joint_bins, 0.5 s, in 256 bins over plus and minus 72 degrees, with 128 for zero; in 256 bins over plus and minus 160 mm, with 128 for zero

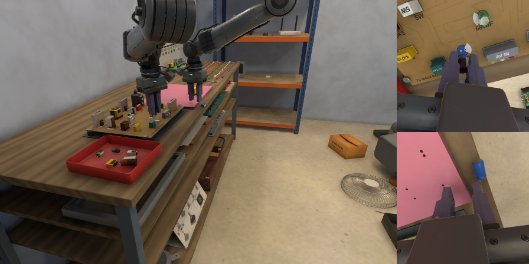R joints -33 -7 5 103 8 -69 88, 204 -257 804, 0 0 -100, -97 23 0, 28. L joints 5 7 -49 82 -40 -77 58, 281 -12 829, 0 0 -100, -51 -86 0, 15. Torso joints 626. Base. Camera -109 737 1127, 26 -87 -43, -96 -28 -3

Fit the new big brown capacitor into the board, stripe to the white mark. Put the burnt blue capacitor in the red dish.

127 129 126 136 131 121 128 77 128 128 128 128 128 128 128 0 128 128 128 128
